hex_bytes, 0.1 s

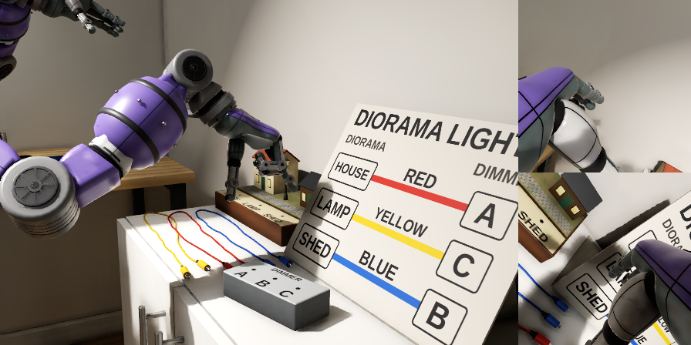R 6 226 881, 18 93 -33, 88 0 47, 72, tips 15 -12 123, 15 105 124, 6 43 75, -10 40 66. L -351 -52 1299, 78 60 -17, -30 13 -94, 96, tips 15 12 123, 21 -106 124, 4 -106 125, -13 -107 122. Base. Camera 1159, 0 22 98, 100 0 0

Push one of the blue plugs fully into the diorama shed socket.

8178178637EA78D82860C80084080D8007C0800800800800800800800800800800800800800000800800800800800800800800800800800800800800800
